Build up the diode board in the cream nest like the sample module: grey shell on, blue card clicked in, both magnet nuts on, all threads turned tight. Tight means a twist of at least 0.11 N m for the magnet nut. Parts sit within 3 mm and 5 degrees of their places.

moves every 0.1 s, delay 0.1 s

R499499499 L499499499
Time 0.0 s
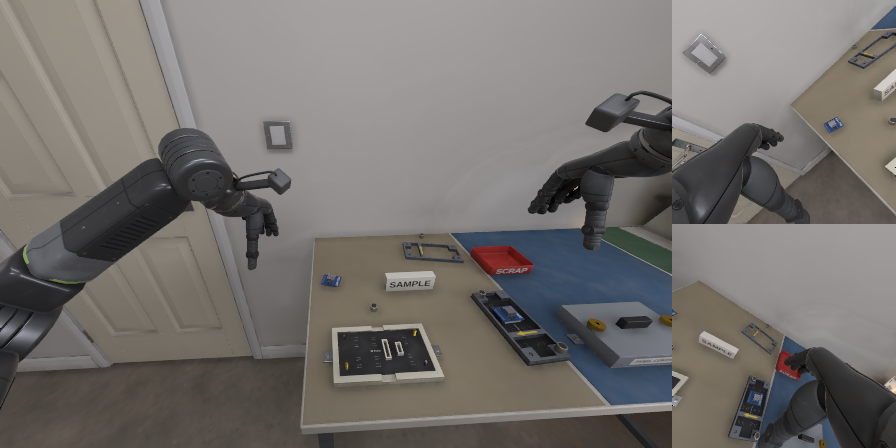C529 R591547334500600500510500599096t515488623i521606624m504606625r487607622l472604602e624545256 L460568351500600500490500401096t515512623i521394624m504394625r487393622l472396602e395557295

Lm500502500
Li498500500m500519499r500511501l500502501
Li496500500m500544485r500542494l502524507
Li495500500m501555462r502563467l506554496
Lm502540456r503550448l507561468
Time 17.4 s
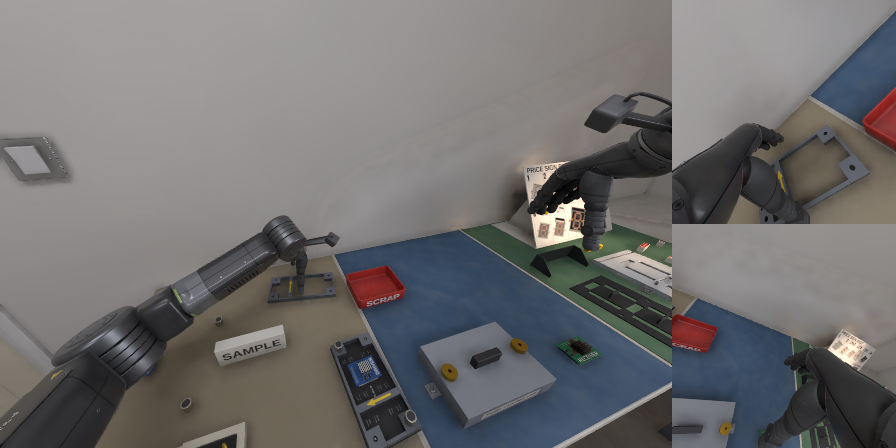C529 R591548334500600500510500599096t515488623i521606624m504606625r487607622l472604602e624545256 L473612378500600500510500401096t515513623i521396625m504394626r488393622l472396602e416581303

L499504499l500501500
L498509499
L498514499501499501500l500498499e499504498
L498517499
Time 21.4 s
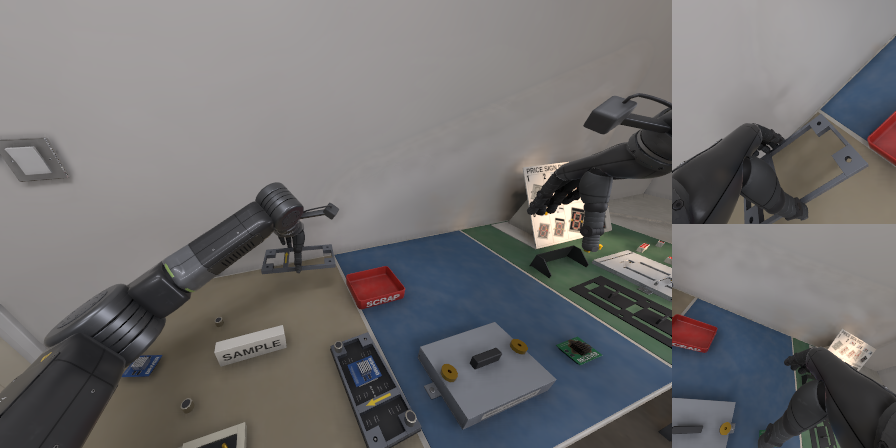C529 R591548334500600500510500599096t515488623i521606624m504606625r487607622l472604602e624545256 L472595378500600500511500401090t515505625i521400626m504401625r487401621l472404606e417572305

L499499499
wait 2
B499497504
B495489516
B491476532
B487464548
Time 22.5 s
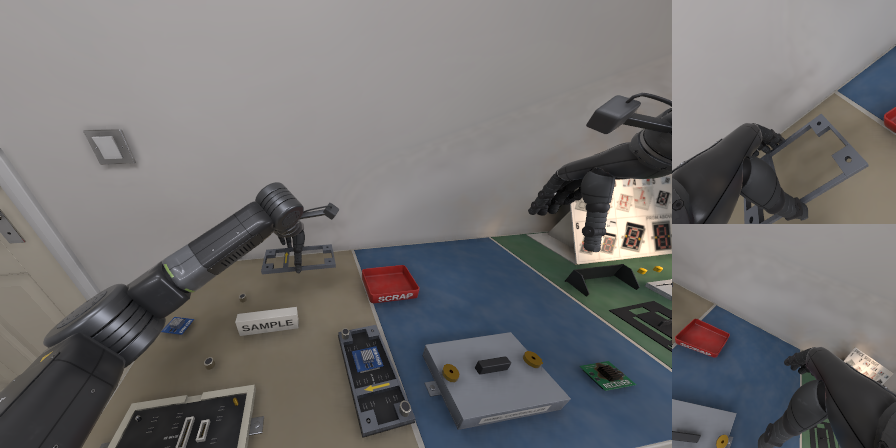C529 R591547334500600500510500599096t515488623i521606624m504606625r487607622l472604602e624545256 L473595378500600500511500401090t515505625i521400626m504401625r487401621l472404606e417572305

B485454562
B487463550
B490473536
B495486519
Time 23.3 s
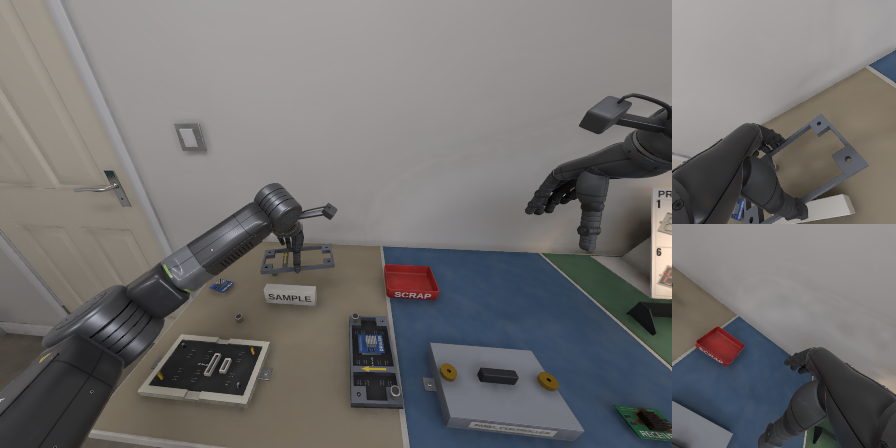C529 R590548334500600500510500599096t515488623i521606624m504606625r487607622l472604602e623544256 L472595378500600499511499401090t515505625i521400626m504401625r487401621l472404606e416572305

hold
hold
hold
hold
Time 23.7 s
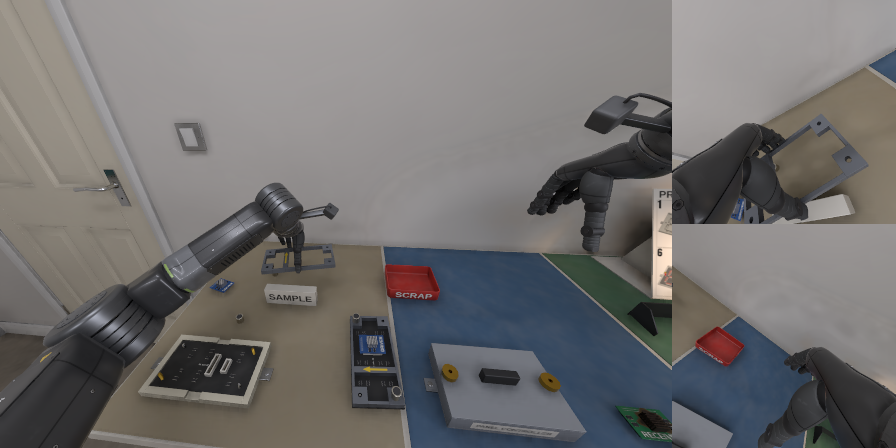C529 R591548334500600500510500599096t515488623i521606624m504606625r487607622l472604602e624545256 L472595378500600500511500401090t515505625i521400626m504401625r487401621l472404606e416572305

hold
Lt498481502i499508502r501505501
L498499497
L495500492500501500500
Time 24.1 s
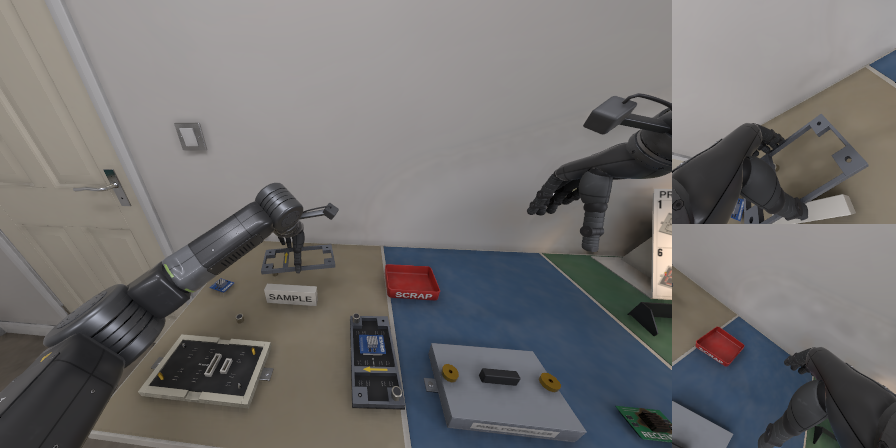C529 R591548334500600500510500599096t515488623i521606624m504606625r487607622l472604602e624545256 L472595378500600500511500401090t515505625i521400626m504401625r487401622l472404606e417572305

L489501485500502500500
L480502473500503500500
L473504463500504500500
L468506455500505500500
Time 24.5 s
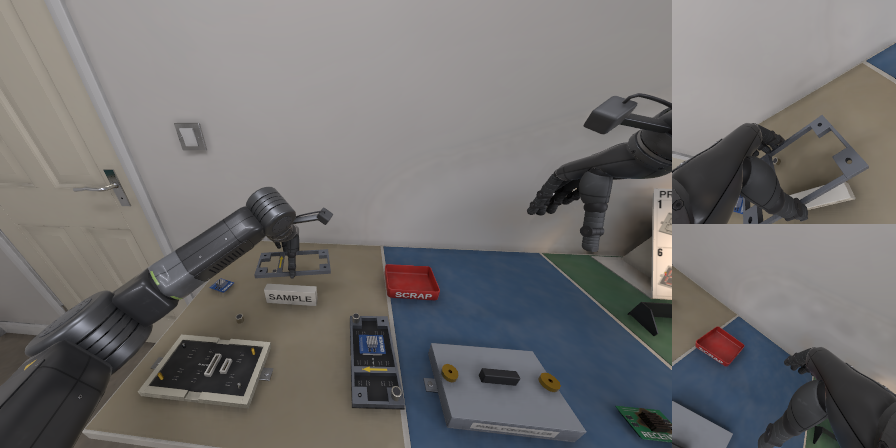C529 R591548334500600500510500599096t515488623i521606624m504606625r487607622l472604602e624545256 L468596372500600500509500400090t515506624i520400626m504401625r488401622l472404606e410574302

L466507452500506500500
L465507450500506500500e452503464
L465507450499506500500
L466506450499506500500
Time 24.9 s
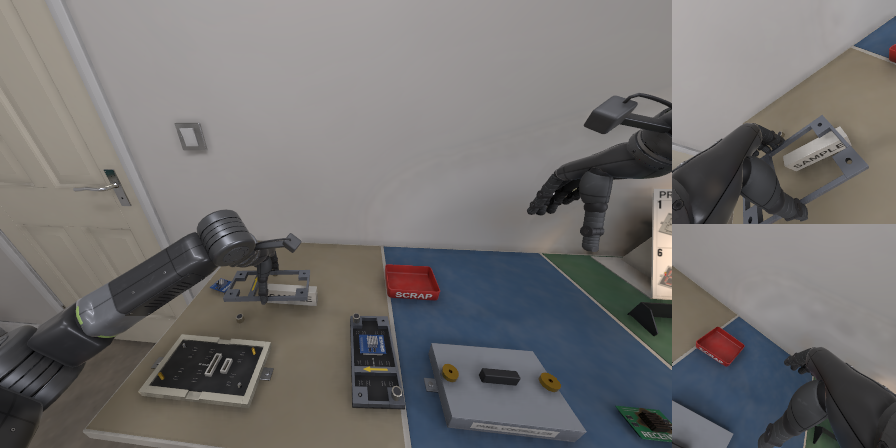C529 R591548334500600500510500599096t515488623i521606624m504606625r487607622l472604602e624545256 L455599354500600501501501400090t515506624i520400626m504401625r488401622l472404606e392577290

L466506451499506500500
L466507451499506500500
L467509452499506500500
L473515459500505500500t500480502i500507502r500504501
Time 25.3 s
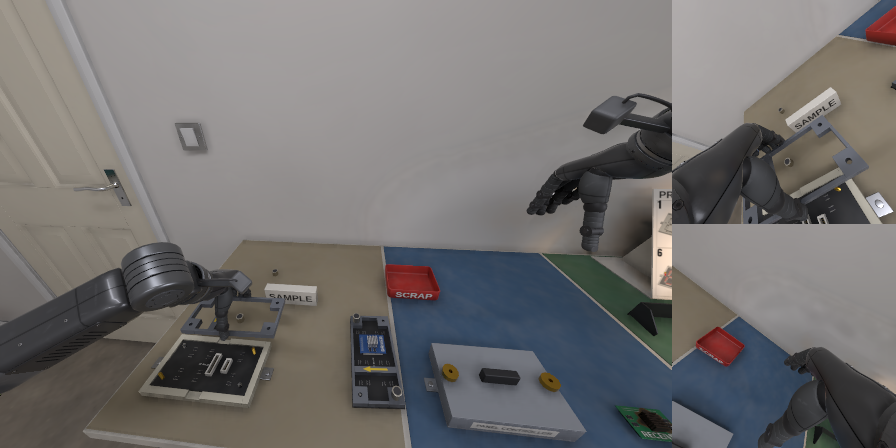C529 R591548334500600500510500599096t515488623i521606624m504606625r487607622l472604602e624545256 L442602335500600500493500400090t515506624i520400626m504401625r488401622l472404606e374575271

L479520469500503500500
L489521483
L496517494499501500500
L500510499
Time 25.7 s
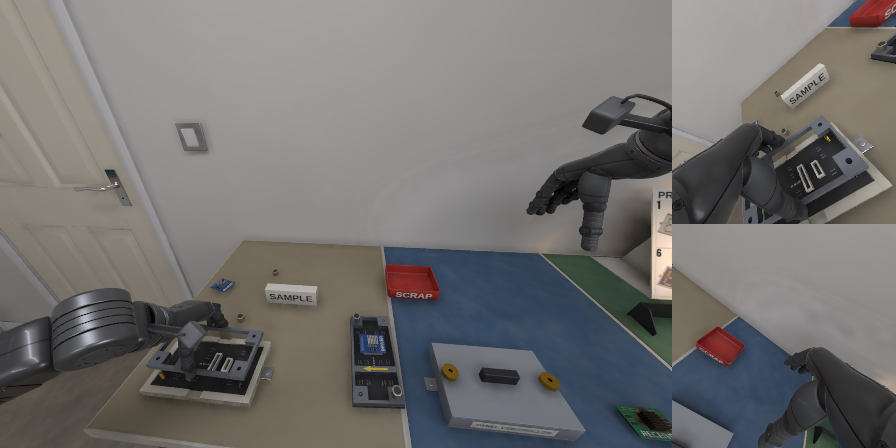C529 R591548334500600500510500599096t515488623i521606624m504606625r487607622l472604602e624545257 L433609322500600501488501401090t515506624i521400626m504401625r488401622l472404606e365568253

hold
hold
hold
hold
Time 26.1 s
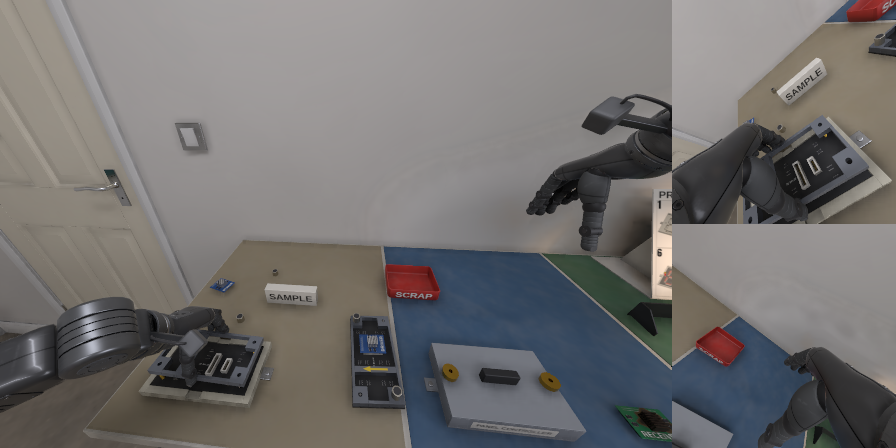C529 R591548334500600500510500599096t515488623i521606624m504606625r487607622l472604602e624545256 L433612322500600500488500401090t515506624i521400626m504401625r488401622l472404606e364569252

hold
L501498500
hold
hold
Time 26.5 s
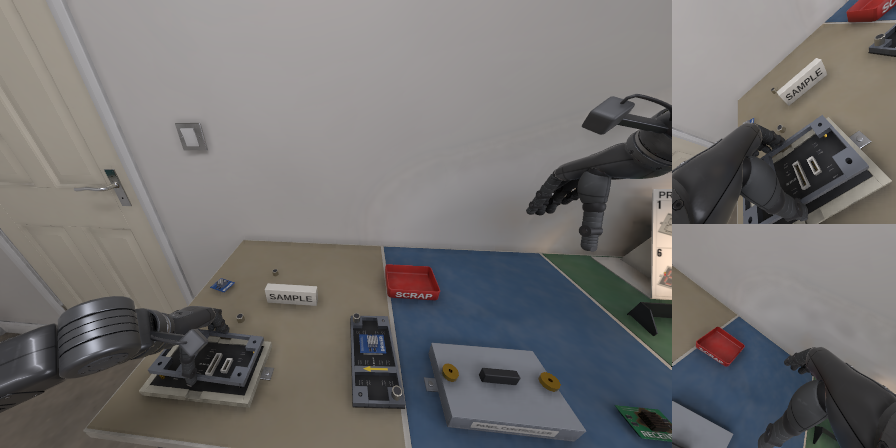C529 R591548334500600500510500599096t515488623i521606624m504606625r487607622l472604602e624545256 L433612322500600500488500401090t515506624i521400626m504401625r488401622l472404606e365569252

Lt501481502i499507502m500508501r500503500
L498498497500499500500
L496499495
L496499496501499500500
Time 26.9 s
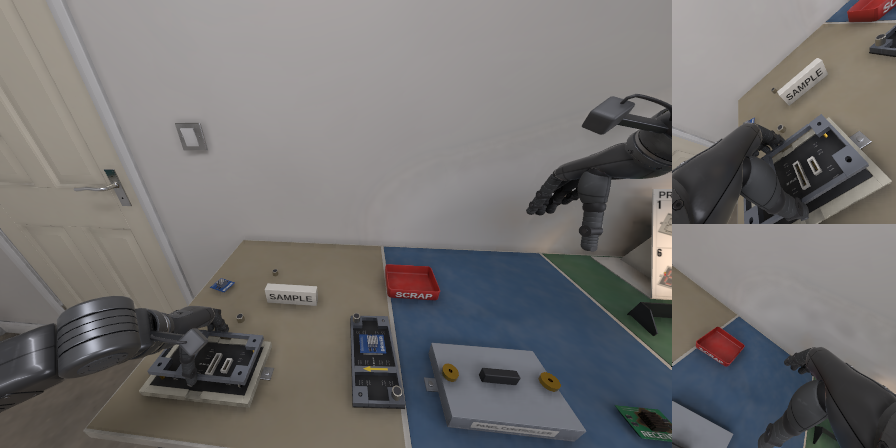C529 R591548334500600500510500599096t515488623i521606624m504606625r487607622l472604602e624545256 L433612322500600500488500401090t516505625i520400626m504401626r487401622l472404606e365569252

hold
hold
hold
L500500498499500500500
L500501498499501500500t498481502m501508500r500504501
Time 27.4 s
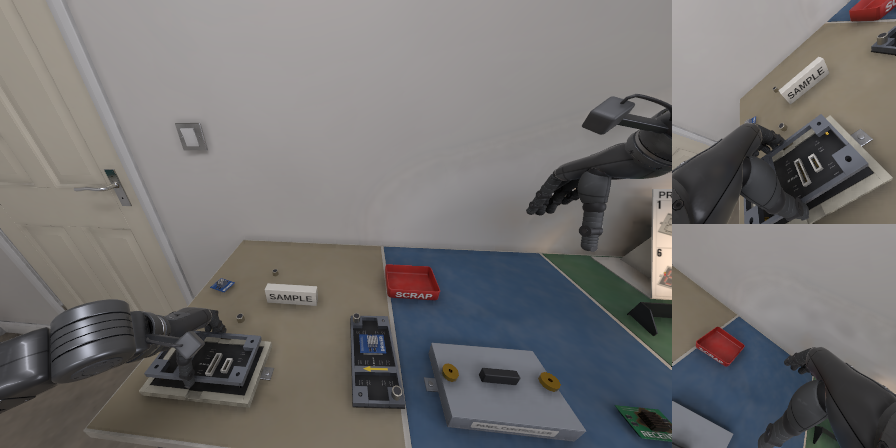C529 R591548334500600500510500599096t515488623i521606624m504606625r487607622l472604602e624545256 L432612321500600501489501401090t516505625i520400626m504401626r487401622l472404606e364567251

L499502498
L499503499
L500504499
L501504499
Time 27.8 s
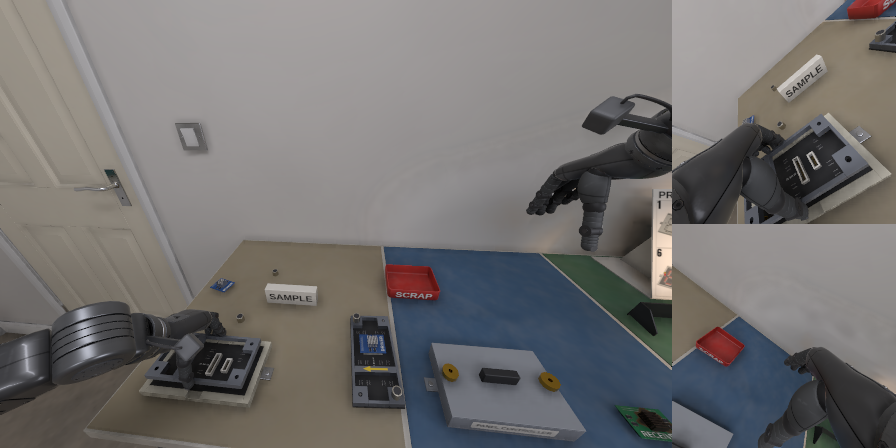C529 R591548334500600500510500599096t515488623i521606624m504606625r487607622l472604602e624545257 L432613321500600500488500401090t516505625i520400626m504401626r487401622l472404606e364567250

L500504499
L500504499
L500504499
L500504499
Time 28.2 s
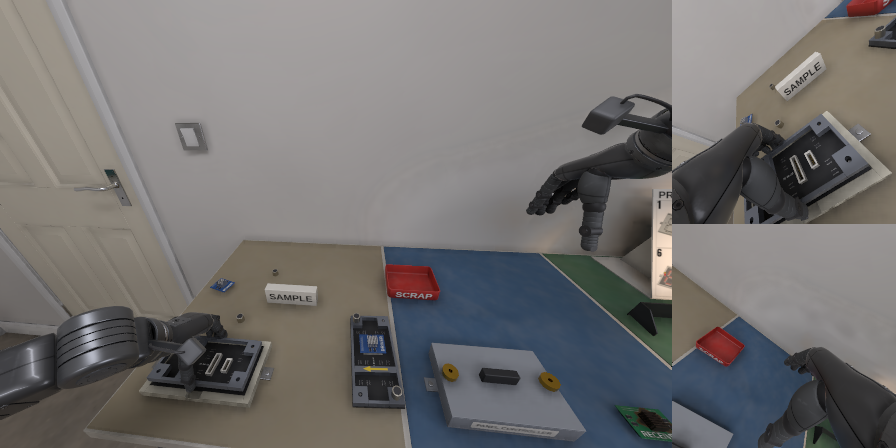C529 R591548334500600500510500599096t515488623i521606624m504606625r487607622l472604602e624545257 L432615321500600500488500401090t516505625i520400626m504401626r487401622l472404606e364568250

L500504499
L500504499
L500503499
Lt497481502i500508502r501503500
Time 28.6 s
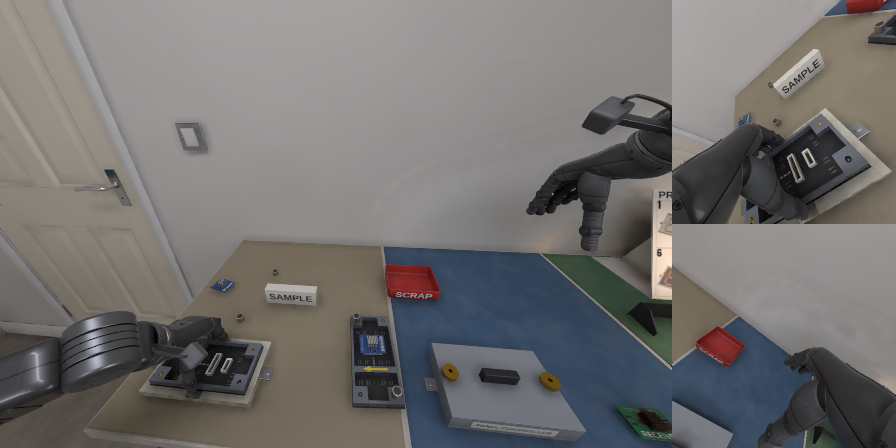C529 R591548334500600500510500599096t515488623i521606624m504606625r487607622l472604602e624545257 L432618321500600500488500401090t516505625i520400626m504401626r487401622l472404606e364568250

L500501499
hold
hold
L500499499
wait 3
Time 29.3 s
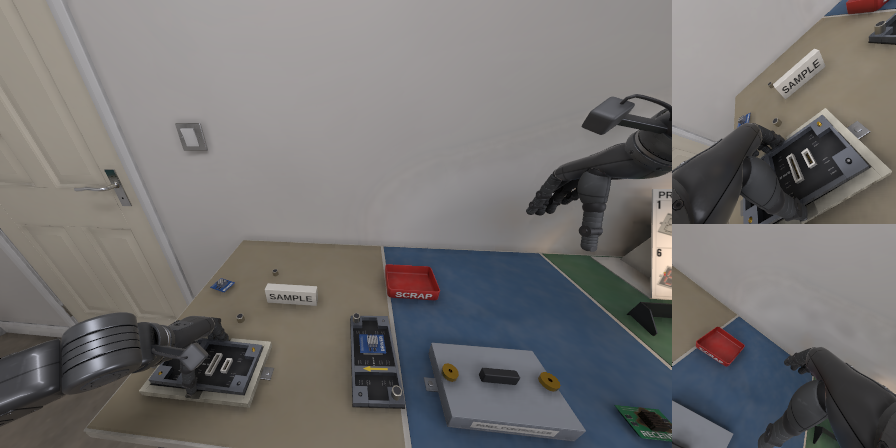C529 R591548334500600500510500599096t515488623i521606624m504606625r487607622l472604602e624545257 L432618321500600500488500401090t514506624i521400626m504402626r488401622l472404606e364568250

Lt500481502r500504501
hold
Lt500491502i500503501m500504501r500502500
Lt499500500i500499500m500500501r500500499
L500499499499500499500t500501500m500499500r500499500l500499500
Lt500501500i500498500m500498500r500498500l500498499
L500496499t500501500m500497500r500497500l500498499
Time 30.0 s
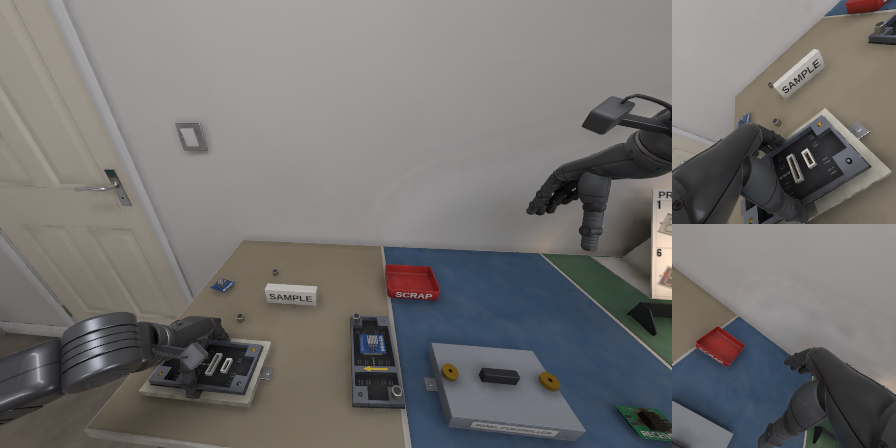C529 R591548334500600500510500599096t515488623i521606624m504606625r487607622l472604602e624545257 L432618321500600500488500401093t515508624i521400626m504401626r488401621l472403606e364568250

L500490499500501500500t500502500m500496500r500497500l500497499
L500481500t500503499i500498500m500495500r500494500l500494497
L500470500t500503499i500497499m500496499l500494497
L500468499i500497499
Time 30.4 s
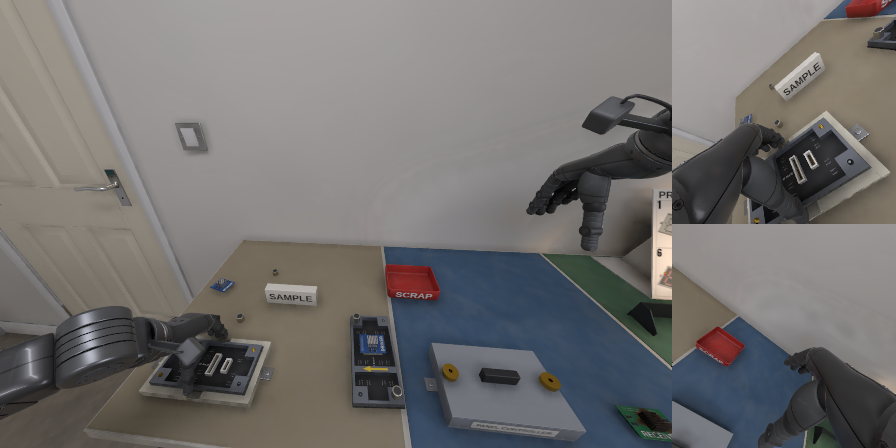C529 R591548334500600500510500599096t515488623i521606624m504606625r487607622l472604602e624545256 L432614321501600499487499401096t515510624i521398625m504397626r487396622l472400605e364567250

L500474499l500498499
L500484499l500499499
hold
hold
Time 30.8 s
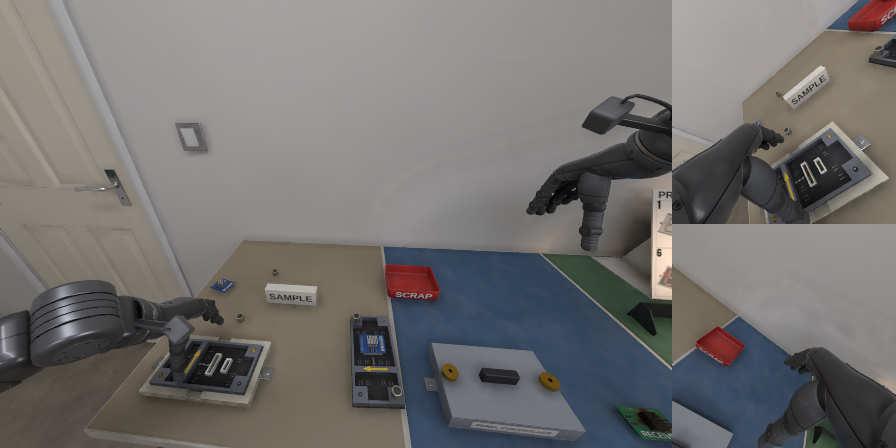C529 R591548334500600500510500599096t515488623i521606624m504606625r487607622l472604602e624545257 L432604321501600499487499401096t515512623i521397625m504394625r487393621l472397603e364566251

Li500498499
hold
hold
Ll499496498
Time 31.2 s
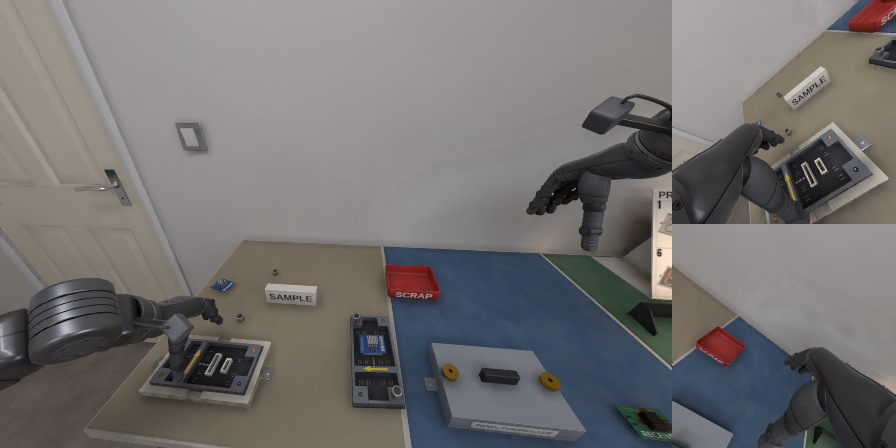C529 R591548334500600500510500599096t515488623i521606624m504606625r487607622l472604602e624545257 L432604321501600499487499401096t515512623i521398626m504394625r487393621l473399604e364566251

hold
hold
hold
Lm500508500r500502501
Li498495498m500530494r500525501l501510505
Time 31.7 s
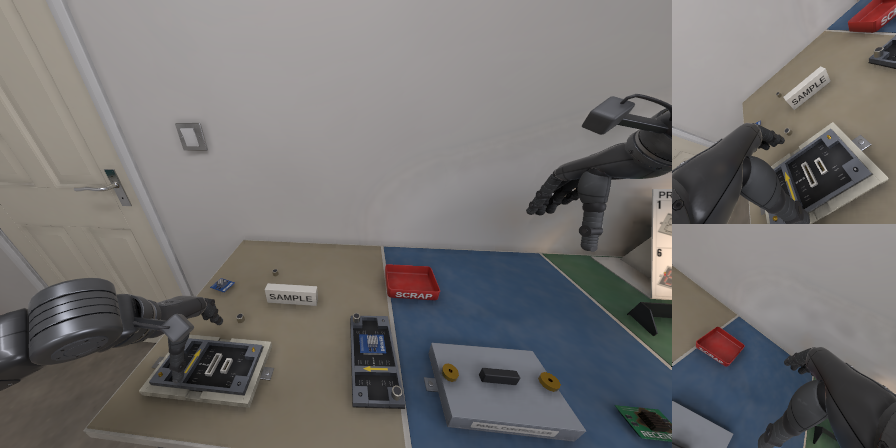C529 R591548334500600500510500599096t515488623i521606624m504606625r487607622l472604602e624545257 L432604321501600499487499401096t515512623i521399626m504394625r487393621l472395602e364566251

Li496495498m501552474r501555484l504540505
Li495496498m502550454r502559458l507562484
Lm503529458r502536449l506551457
Lr501512463l503524457
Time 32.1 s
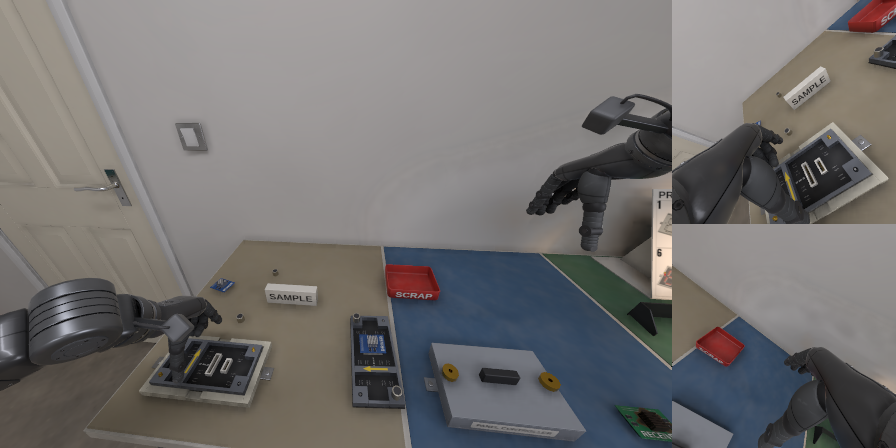C529 R591548334500600500510500599096t515488623i521606624m504606625r487607622l472604602e624545257 L432604321501600499487499401075t515512623i517397625m505447599r488448604l476438606e364566251

hold
Lm500500498
Lm500500499r501500498l501500498
Ll501500498
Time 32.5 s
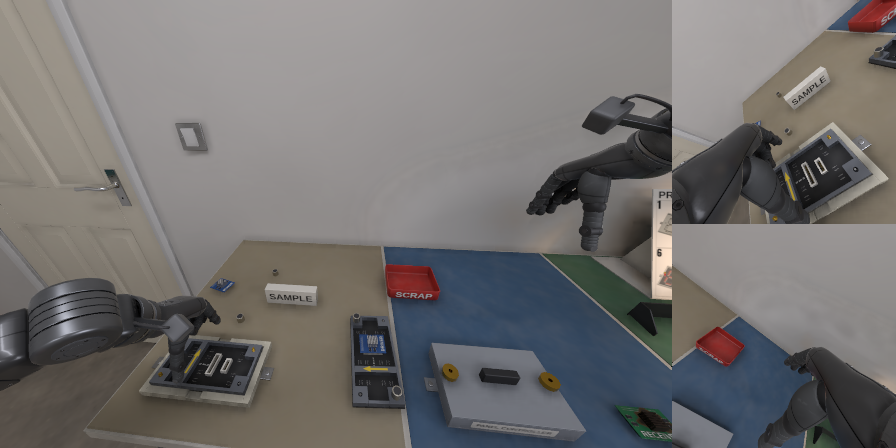C529 R591548334500600500510500599096t515488623i521606624m504606625r487607622l472604602e624545257 L432604321501600499487499401070t515512623i515398625m506456575r490460567l479462563e364566251

L500496500t501491501i500504500l500499497
L499489503501500501500t501485501i500510500r500500499
L495487513501501501500t500485501i500510500
L489492531501504500500t500487500
L483498548500506500500t500487500i500507499
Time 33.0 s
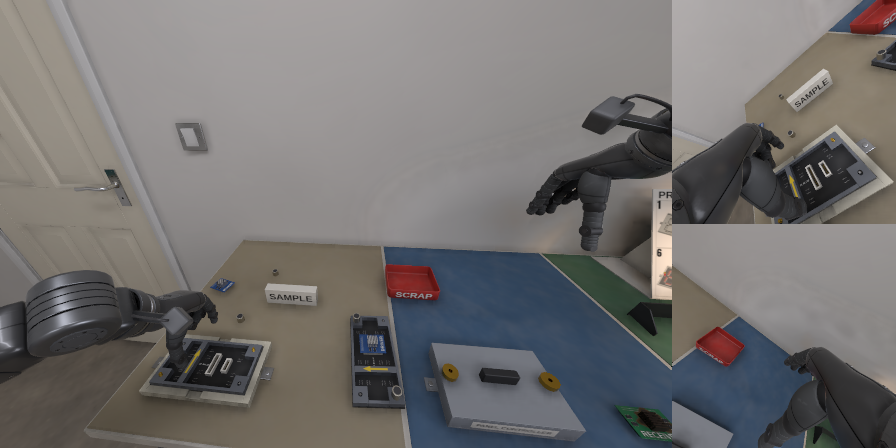C529 R591548334500600500510500599096t515488623i521606624m504606625r487607622l472604602e624545257 L431601323500600500487500401051t515499624i515409626m506456575r490460566l479461560e365567253

L479501558500507500500t500487500i500511500
L478502562500508500500t500488500i500512500
L478503562501508500500t500490500i500512500
L479503561501507500500t500501500i500502500e520510534
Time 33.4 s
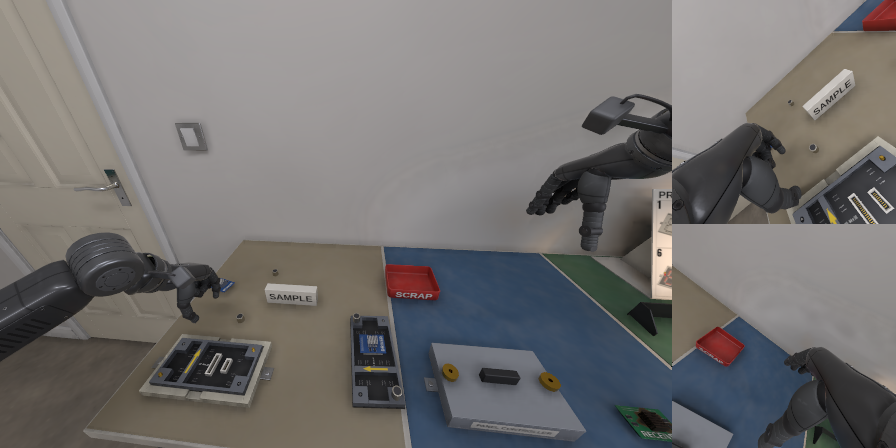C529 R591548334500600500510500599096t515488623i521606624m504606625r487607622l472604602e624545256 L423601345500600499477499403030t515484624i515420626m506456575r490460566l479461560e369572263

L478502561501507500500t500495499i500507499m500500498r500500499l500500498
L479504559501507501500t500499500i500504500m500500499r499500500l500500499
L481510554502507501500t500497500m500500501
L485515542502505501500t500496500i500505500m500500501
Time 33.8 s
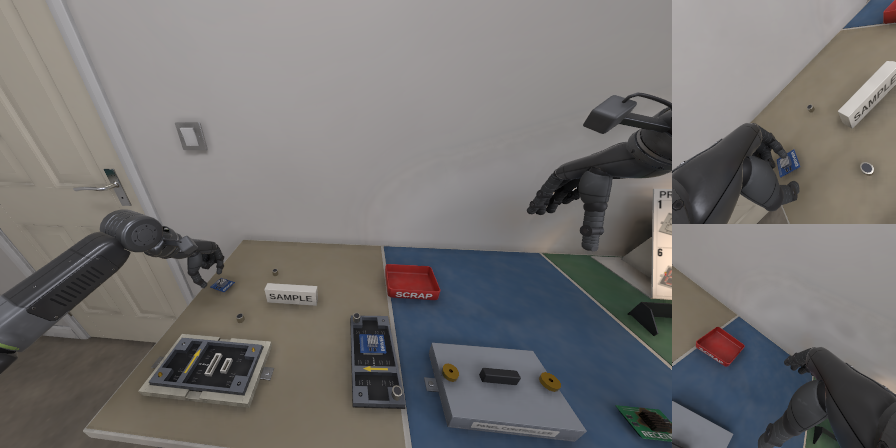C529 R591547334500600500510500599096t515488623i521606624m504606625r487607622l472604602e624545256 L415603370500600499467499405021t515478624i515428625m506456573r490460565l479461559e379576278

L491518523501503500500t500501500i500501500
L497516508t499500500r501500500
L499509500t500501500
hold
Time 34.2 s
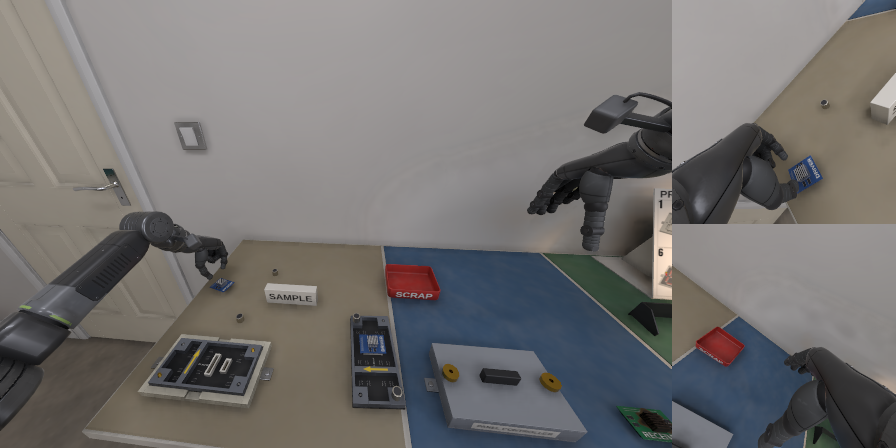C529 R591548334500600500510500599096t515488623i521606624m504606625r487607622l472604602e624545256 L411610381501600499462499407019t515478624i515430625m506457574r490460566l478461559e386578285

hold
hold
L502504498
L503509498500500501500
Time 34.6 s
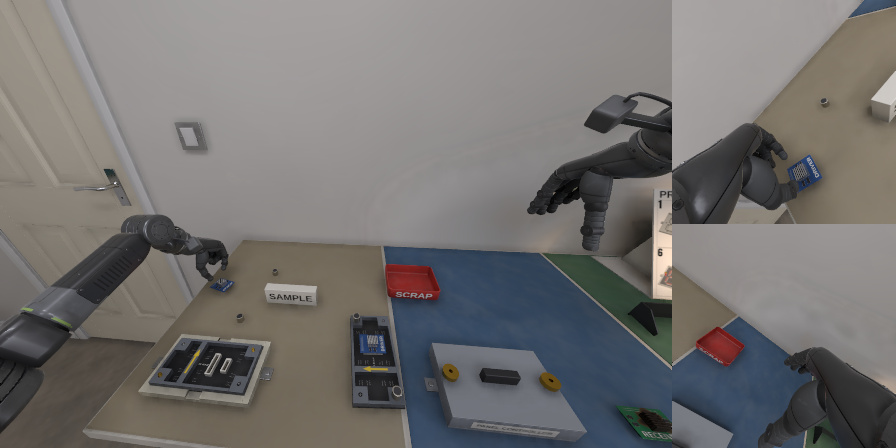C529 R591547334500600500510500599096t515488623i521606624m504606625r487607622l472604602e624545256 L411611381500600500463500407019t515477624i515429625m506457574r491460566l478461559e386578285

L503514498
L502516499
L501515499
L500511499
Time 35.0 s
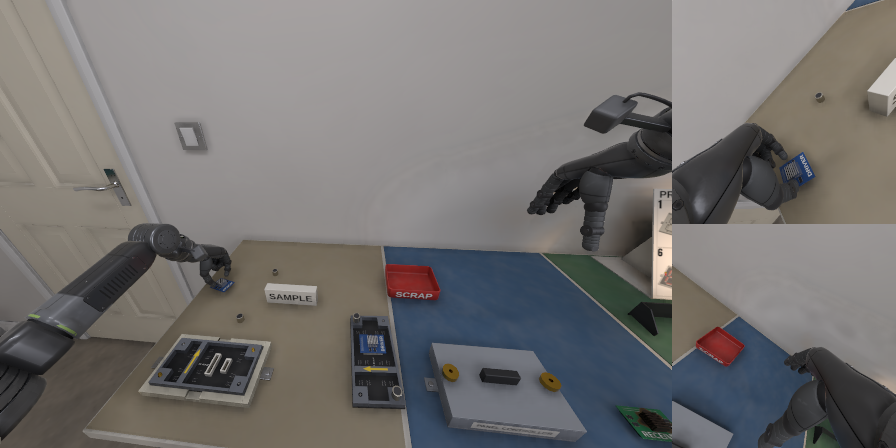C529 R591548334500600500510500599096t515488623i521606624m504606625r487607622l472604602e624545256 L412617381499600500463499407019t515477624i515429625m506456574r491460566l478461559e386581284

L500506499501500500500
hold
hold
hold
